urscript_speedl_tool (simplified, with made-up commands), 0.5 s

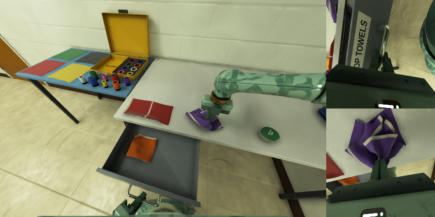R 223 427 315, 0 100 0, 95 0 -31, 2. L -87 603 21, 55 51 66, -14 84 -53, 12. Base. Head 0 49. Camera 1300, 0 75 66, 100 0 0

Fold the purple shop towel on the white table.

right: speedl(in_tool([-0.005, 0.001, 0.020, -0.01, 0.02, 0.00]), a=5)
right: rq_move(255)
left: speedl(in_tool([0.000, 0.000, 0.000, 0.00, 0.00, 0.00]), a=5)
left: rq_move(255)
set_base([0.000, 0.000, 0.000])
set_head([0.00, 0.00])
